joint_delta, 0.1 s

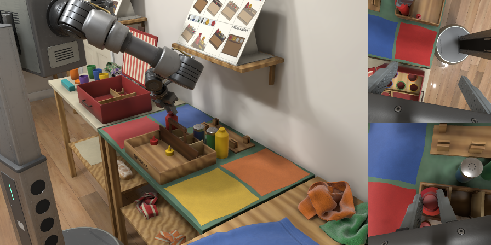R joints 48 46 -81 113 -51 -58 128, 485 -254 153, 50 3 -86, 4 -100 0, 26. L joints 129 8 -110 124 -46 22 -78, 371 16 475, -5 -17 -98, -95 30 0, 110. Torso joints 920. Base. Camera -640 -1296 842, 68 59 -44, 64 -77 -3

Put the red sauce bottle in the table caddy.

R494501498496519499483493 L500500500501500500501500
